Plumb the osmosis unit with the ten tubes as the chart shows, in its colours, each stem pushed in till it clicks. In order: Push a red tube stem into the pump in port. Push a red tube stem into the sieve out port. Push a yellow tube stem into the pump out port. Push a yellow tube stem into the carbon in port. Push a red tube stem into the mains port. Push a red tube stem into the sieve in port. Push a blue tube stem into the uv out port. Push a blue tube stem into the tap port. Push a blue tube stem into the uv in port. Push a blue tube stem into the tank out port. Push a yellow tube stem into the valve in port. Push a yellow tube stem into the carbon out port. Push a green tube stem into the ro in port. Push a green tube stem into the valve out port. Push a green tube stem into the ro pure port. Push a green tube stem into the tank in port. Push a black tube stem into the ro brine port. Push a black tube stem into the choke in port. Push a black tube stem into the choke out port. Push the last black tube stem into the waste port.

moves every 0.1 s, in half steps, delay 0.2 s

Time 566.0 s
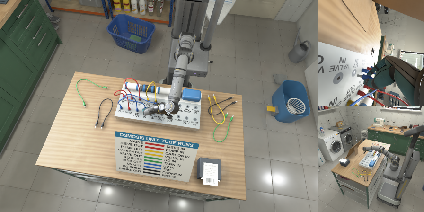C563 R486774387470572562410500456003t511528605i513549606m505538552e541717444

R493512496
R493512496
R497508497
R498506501
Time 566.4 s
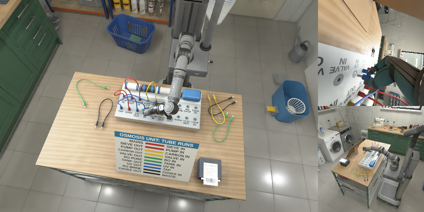C563 R485775386470572562410500457003t511528605i513549606m505538552e541718443

R498506501
R498506501
R498506501
R498506501
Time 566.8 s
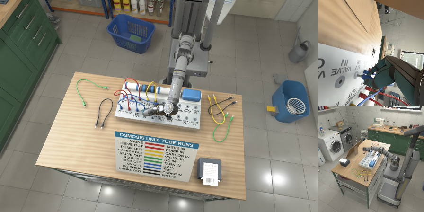C563 R485776386470572562410500456003t511528605i513549606m505538552e540719443

hold
R498504499
R498504499
hold
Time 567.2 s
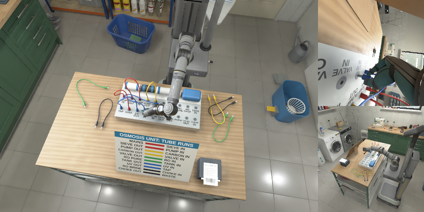C563 R484777386470572562410500456003t511528605i513549606m505538552e540719443

hold
hold
hold
R503500503491500495500t502514496i502486495
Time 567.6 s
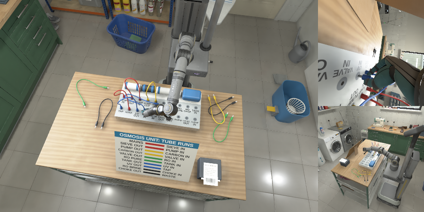C563 R484778386470572562410500456003t511528605i513549606m505538552e540720443

R505502504482500491500t503516495i503485494
R505504504482500491500
R503506503
R499510502t502518494i502481492
R499514502t503520492i502478490e491504502
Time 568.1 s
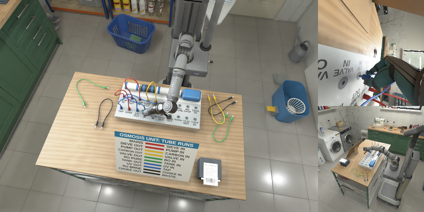C563 R485778386473578556410500457002t511529605i515549606m505538552e540715445

R499518502t504523490i503476488
R499520502t505525489i504473486
R501520502t506528487i505471485
R503522503t506529486i506471484
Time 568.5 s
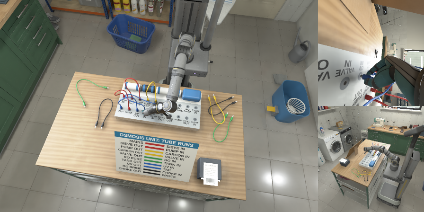C563 R485780386473579555410499456002t510529604i514549606m505538552e539715445

R503524505
R502528507t507529486
R500530506
R498530508
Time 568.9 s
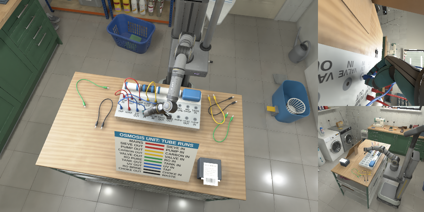C563 R485781386472579555410499456001t508530604i513549606m505538552e539715445

R496528507
R496524505
hold
hold
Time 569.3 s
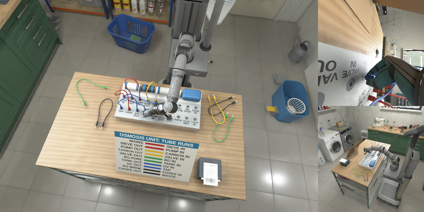C563 R486782386472579555410498456000t506531603i513550606m505538552e539716445

R497514503
R497508503
hold
hold
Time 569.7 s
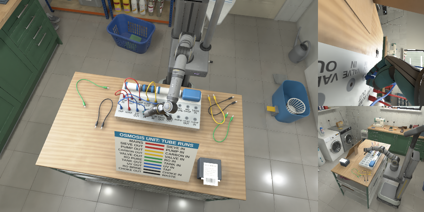C563 R485782386472579555410499457000t506531603i513550606m505538552e539716445

hold
R497506503t505515495i503483494
R497504503t499500500i500499500
R497502503t500499500i500501500
R497500503501500498500t500499500i499501500
R497496503497500497500t501499499i500501499
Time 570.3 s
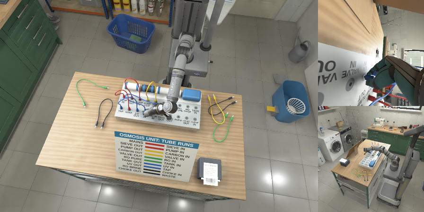C563 R485782386473579556410500457003t505529604i513551606m505538552e539716445

R498490501493500494500t501498499i500502499
R498484501t503492500i500507499m500499504
R499482502t506491501i500506500
R499486502t505495501i500503500m500499506
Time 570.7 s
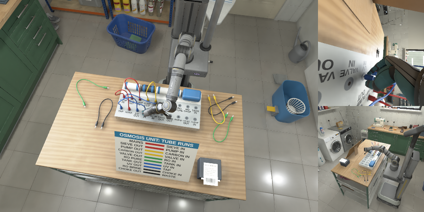C563 R485781387475581553410501457008t507526603i513554605m505537553e538714446

Rt503499501m500500504
Rm500501503
Rt501501500m500501503
Rm500500502
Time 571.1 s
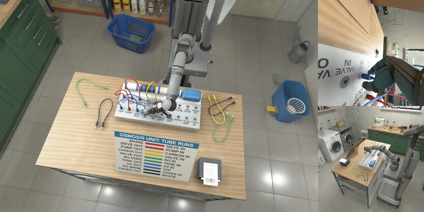C563 R485779387475581553410501457014t512521604i513558605m505537559e539713447

Rm500500502
hold
Rm500500501
R499498498499500502500
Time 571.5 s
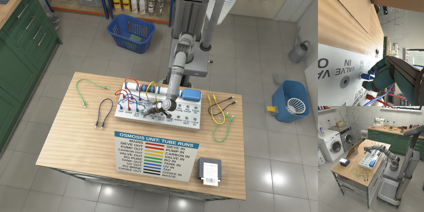C563 R485779387475581553410501457013t512521604i513558605m505537561e539713447

hold
hold
hold
Rt501501500i500498500
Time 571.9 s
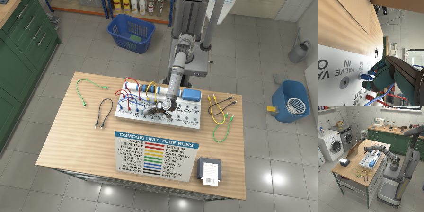C563 R485779387475581553410500457013t512521604i513558605m505537562e539713447

Rt501504500i500495500
Rt500504500i500495500
Rt500504500i500495500
Rt500503500i500494500
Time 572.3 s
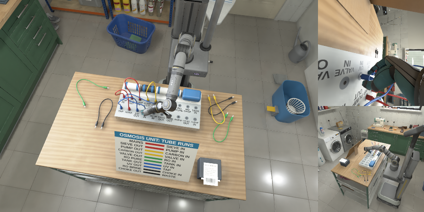C563 R485779387475581553410500457009t513524604i513554606m505537562e539713447

Rt500503500i500494500
Rt500504500i500497500
Rt500506498i501492497
R500500500t501515495i503484493m500500498
